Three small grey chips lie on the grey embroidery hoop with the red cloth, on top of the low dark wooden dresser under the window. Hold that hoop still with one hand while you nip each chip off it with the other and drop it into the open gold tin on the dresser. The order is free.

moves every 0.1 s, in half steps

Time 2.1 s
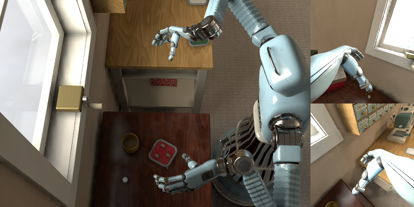C565 R498829468451564440452538579108t516523626i525655627m507655627r489656622l472656603e568809528 L505821340439559553574518565108t516477626i525345627m507345627r489344622l472344603e601842291

hold
Lt507496501i500496499m500499500
Lt536473500i501482492m500487499r500495499l500499499
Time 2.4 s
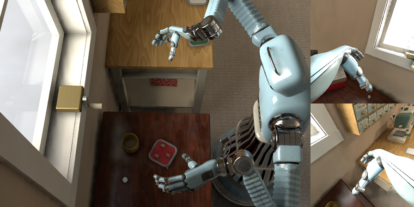C565 R498829468451564440452538579108t516523626i525655627m507655627r489656622l472656603e568809528 L505821340439559553574518565108t518477627i525344627m507345627r489344622l472344603e601842291

Lt559442483i502468480m499463490r498480493l496495495
Lt554418457i503462468m498455482r495467484l491490489
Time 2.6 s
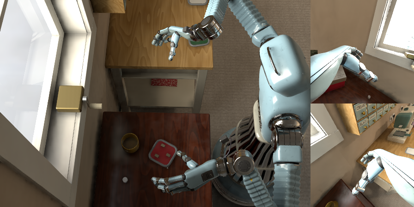C565 R498829468451564440452538579108t516523626i525655627m507655627r489656622l472656603e568809528 L505821340439559553574518565108t553452626i526326619m506328626r488337621l472344603e601842291

Lt514413439i503470469m498456468r493463476l486483479
Lt483437450m499475476r494472475l487483477
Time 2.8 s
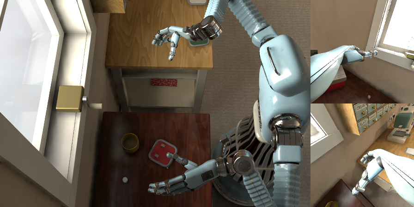C565 R498829468451564440452538579108t516523626i525655627m507655627r489656622l472656603e568809528 L505821340439559553574518565078t585394588i528302596m505296609r484310607l464337596e601842291

Lt476467474i501494491m500491489r497488487l492492488
Lt483489494i501500501m500501501r499495493l497498496
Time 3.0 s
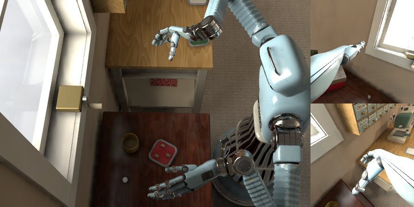C565 R498829468451564440452538579108t516523626i525655627m507655627r489656622l472656603e568809528 L505821340439559553574518565056t565364563i529296588m505285596r481297593l457328584e601842291

Lt494502507i502508512m500530528r500512514l499501501
Lt491508515i502522527m500604537r504573540l503530523
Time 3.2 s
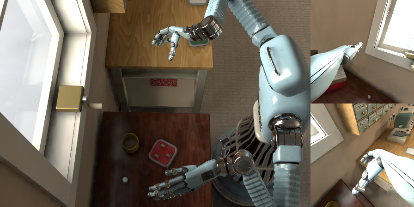C565 R498829468451564440452538579108t516523626i525655627m507655627r489656622l472656603e568809528 L505821340439559553574518565049t559362564i530298592m505293605r481299595l457331588e601842291

Lt485514519i503524527m501642488r509631512l515585521
Lt479515516i501527525m501612446r509624454l521607480
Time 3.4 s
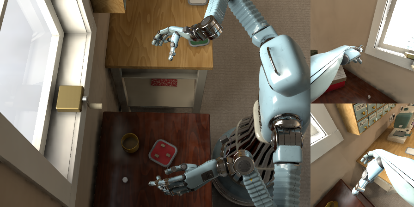C565 R498829468451564440452538579108t516523626i525655627m507655627r489656622l472656603e568809528 L505821340439559553574517565000t552369577i531315612m505391632r485374632l464366612e601842291

Lt484511509r506569433l513576448
Lt490506502l508526452
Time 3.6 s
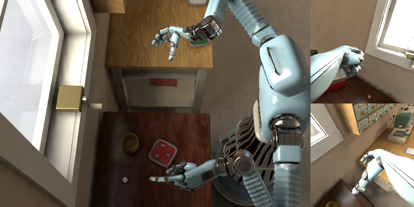C565 R498829468451564440452538579108t516523626i525655627m507655627r489656622l472656603e568809528 L505821340439559553574517565000t539378585i532329625m506436580r491441577l476440579e601842291

Lt496503501i500504502m500502491r500501488l503502479
Lt498501500m500500493r500499496l502500493
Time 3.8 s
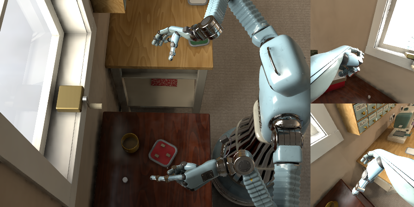C565 R498829468451564440452538579108t516523626i525655627m507655627r489656622l472656603e568809528 L505821340439559553574518565000t535380585i532333627m506438574r491442565l478442560e601842291

Ri499500500m500498500 Lt499501501r500500498l501500498
Ri497500500m499478502r500488503l500497502 Lr500500498l501500498
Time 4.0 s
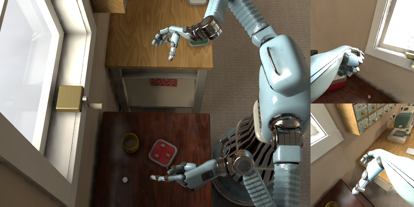C565 R498829468451564440452538579108t516523626i525655627m507655627r489656622l472656603e568809528 L505821340439559553574518565000t535381585i532333627m506438570r491442564l479442558e601842291

Ri494500500m498444491r499453501l502470515
Ri493500500m500428471r500421478l507429508
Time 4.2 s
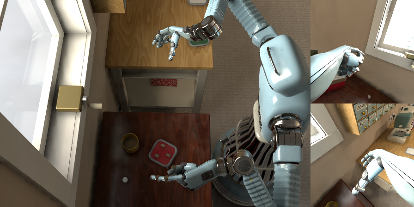C565 R498829468451564440452538579103t516523626i522655627m505629628r488638626l472647609e568809528 L505821340439559553574518565000t534381585i532333627m506437569r491442563l479442557e601842291

Rm502441455r501425450l509413473
Ri497500500r501457452l504441448
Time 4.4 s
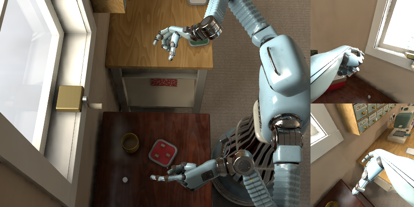C565 R498829468451564440452538579082t516523626i518655627m505588609r488589613l477602618e568809528 L505821340439559553574518565000t534381585i532333627m506437569r491442563l479442557e601842291

Rr501488476l502477458
Rm500497494r501498492l501497482
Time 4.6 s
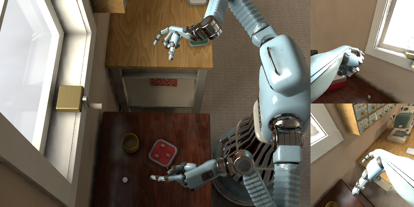C565 R498829468451564440452538579074t516523627i516655627m507570584r489564576l478561571e568809528 L505821340439559553574518565000t534381585i532333627m506437569r491442563l479442557e601842291

Rm500499498l502500497
Rl502500497
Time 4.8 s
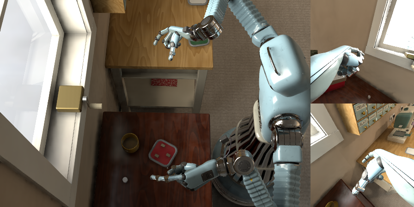C565 R498829468451564440452538579073t516523627i516655627m507569582r490564574l479560568e568809528 L505821340439559553574518565000t534381585i532333627m506437569r491442563l479442557e601842291

Rt500501500i500498500r500500498l501500495
R499506496494502499500t500508501i500488500 L502504502500502498500
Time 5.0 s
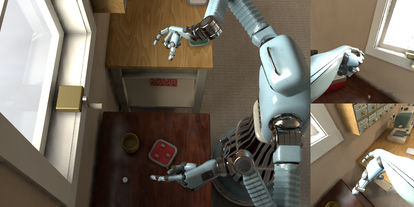C565 R498829468451564440452538579072t516523626i516655627m507569582r490563572l479561566e568809528 L505821340439559553574518565000t534381585i532333627m506437569r491442563l479442557e601842291

R501514490484504498500t500510502i500488500 L503514504501504496500
R499524480473506495500t500511500i500488500 L503524508503506494500e510506501
